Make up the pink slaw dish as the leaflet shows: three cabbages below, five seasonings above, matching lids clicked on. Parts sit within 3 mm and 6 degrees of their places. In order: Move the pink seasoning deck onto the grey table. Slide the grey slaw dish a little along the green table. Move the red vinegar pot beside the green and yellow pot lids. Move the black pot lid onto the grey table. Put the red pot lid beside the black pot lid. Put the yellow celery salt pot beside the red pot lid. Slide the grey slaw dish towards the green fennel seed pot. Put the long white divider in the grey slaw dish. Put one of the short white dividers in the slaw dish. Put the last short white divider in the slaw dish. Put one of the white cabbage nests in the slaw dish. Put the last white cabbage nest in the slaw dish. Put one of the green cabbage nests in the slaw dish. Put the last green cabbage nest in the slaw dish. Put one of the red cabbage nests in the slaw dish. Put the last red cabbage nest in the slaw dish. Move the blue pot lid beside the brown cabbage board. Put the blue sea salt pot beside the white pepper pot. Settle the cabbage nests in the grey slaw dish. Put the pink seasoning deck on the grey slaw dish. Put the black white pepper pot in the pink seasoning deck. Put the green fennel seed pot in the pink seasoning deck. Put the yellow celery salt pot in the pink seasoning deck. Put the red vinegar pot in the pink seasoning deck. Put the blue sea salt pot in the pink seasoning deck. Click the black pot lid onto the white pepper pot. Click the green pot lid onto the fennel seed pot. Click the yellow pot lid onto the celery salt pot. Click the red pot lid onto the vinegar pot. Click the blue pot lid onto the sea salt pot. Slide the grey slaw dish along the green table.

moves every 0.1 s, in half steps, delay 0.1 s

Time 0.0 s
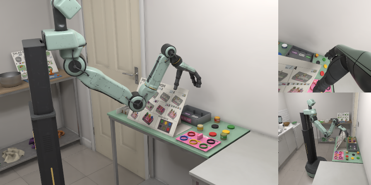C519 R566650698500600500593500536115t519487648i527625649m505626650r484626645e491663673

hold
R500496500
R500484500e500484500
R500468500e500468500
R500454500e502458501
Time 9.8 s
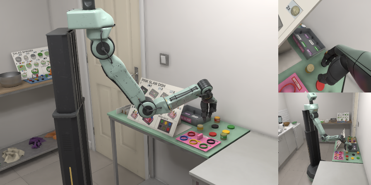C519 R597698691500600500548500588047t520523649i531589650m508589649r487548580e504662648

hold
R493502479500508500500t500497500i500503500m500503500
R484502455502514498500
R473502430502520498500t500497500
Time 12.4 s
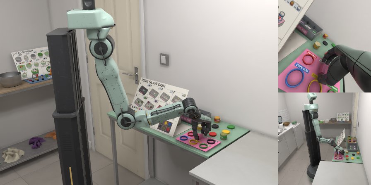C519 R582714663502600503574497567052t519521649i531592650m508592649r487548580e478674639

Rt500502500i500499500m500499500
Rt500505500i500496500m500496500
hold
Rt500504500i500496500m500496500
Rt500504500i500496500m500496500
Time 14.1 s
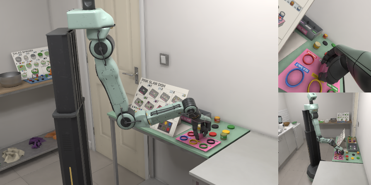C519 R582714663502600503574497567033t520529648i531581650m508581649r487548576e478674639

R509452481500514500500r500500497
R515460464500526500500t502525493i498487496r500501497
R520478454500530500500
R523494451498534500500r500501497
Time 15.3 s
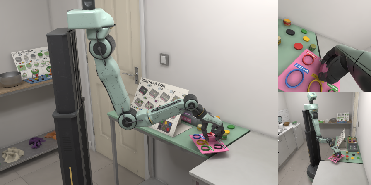C519 R594706636503600501600497509032t519529649i531580650m508579649r487552567e481673637

R521502450498534500500
R521502450500534500500
R522502453500534500500
R522502453498536500500
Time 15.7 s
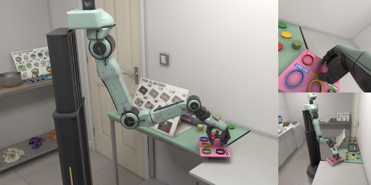C519 R599707625503600500598497482032t519529649i531580650m508579649r487552567e484672636

R524502453498536500500
R522502453498534500500
R522502453498534500500
R522502453498534500500
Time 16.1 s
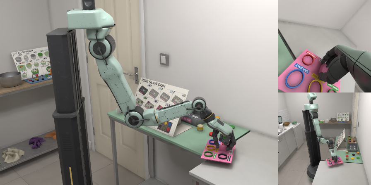C519 R604707614503600499590497456032t519529649i531580650m508579649r487552567e490669635

R523502451498534500500
R523502451498534500500
R522502453500536500500
R522502453500536500500
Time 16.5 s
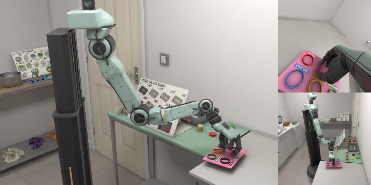C519 R609708603502600498575497434032t519529649i531580650m508579649r487552567e498666633

R523502451498534500500
R522500453498532500500
R517500462500528500500
R512500471500522500500
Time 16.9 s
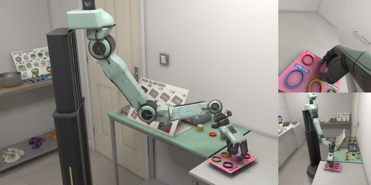C519 R614709592502600497555497416032t519529649i531580650m508579649r487552567e508660631

R506500485498512500500
hold
hold
hold
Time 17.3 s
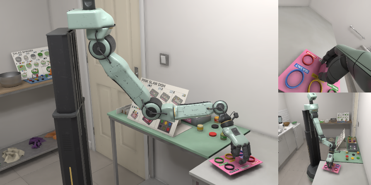C519 R616710588502600497546497411032t519529649i531580650m508579649r487552567e512657629

hold
hold
hold
R498506500500502498500
R498514500502506498500
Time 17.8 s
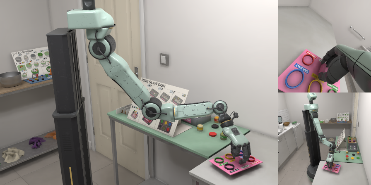C519 R616710588502600497546496411032t519529649i531580650m508579649r487552567e512657630

R500516500
R502512498
R500508500
Ri498486496m500490497
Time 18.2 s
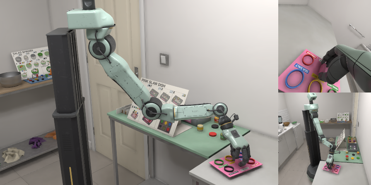C519 R616713588502600498543497410032t519529649i531580650m508579649r487552567e513657629

hold
hold
R500500500t502519495i498489497m500493497
R500502500t501506499i499496499m500497499
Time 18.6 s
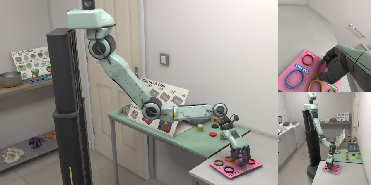C519 R616713588502600498543497410032t519529649i532580650m508579650r487552567e512657630

Rt500499500i500501500m500501500
hold
Ri500501500m500501500
Rt500500499i500501500m500501500
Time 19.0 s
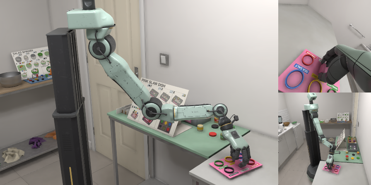C519 R616714588502600498543497410036t519526649i532582650m508580650r487552567e513657630

Rt500498500i499503500m500503500
R500496500t500494500i499508500m500509500r500498504
R500476500t500492501i499510500m500512500r500497507
R497456506500498498500t500495500i500506500m501508500r500497508
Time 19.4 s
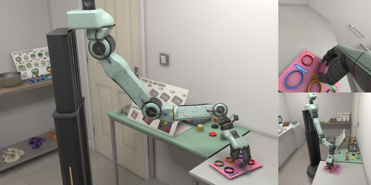C519 R616713588502600498543497410045t519523649i531588650m508586650r487551569e513657630

R494452533503486494500t500499500i500502500r500499507
R488462563505474493500r500499505
R484476577505468493500r500500504
R483488579507466493500
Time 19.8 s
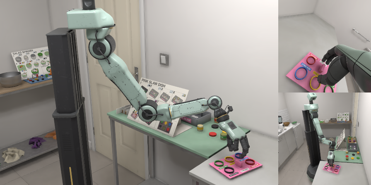C519 R614703597507600500555496417053t519520649i531592650m509592650r487548578e507660632

R485494579509466493500
R485496579511466493500
R485494579511466493500
R485494579511466493500
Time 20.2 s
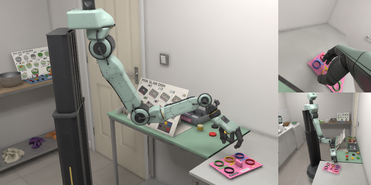C519 R611701615512599509575497433053t519520649i531592650m509592650r487549580e497666635

R487494579511466493500
R487494579513464494500
R488496577513464496500
R488496577512466498500
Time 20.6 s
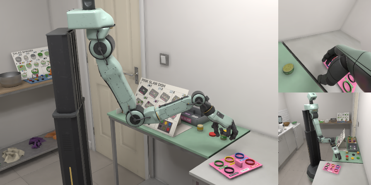C519 R609699633513597520589497455053t519520649i531592650m509592650r487549580e490669637

R487496579512466498500
R487494579514466498500
R487494579514466498500
R489496579514466500500
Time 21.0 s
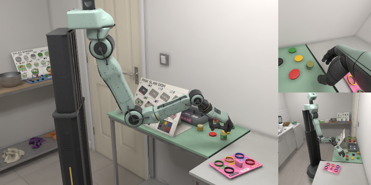C519 R606698651508595531598498480053t519520649i531592650m509592650r487549580e488670638

R489496579512466500500
R491494580512466500500
R489496579514466502500
R489498579514464504500
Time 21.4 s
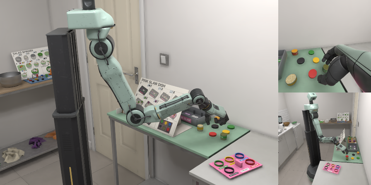C519 R603697669499592540600498505053t519520649i531592650m509592650r487549580e490670640

R491496580514466504500
R491496580514466504500
R489496579511466506500
R491496580511466506500
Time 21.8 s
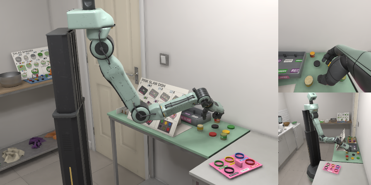C519 R601696687485588546595499532053t519520649i531592650m509592650r487549580e497667642

R491496582511466506500
R491496582511466508500
R491498582511466508500
R491498580511468508500
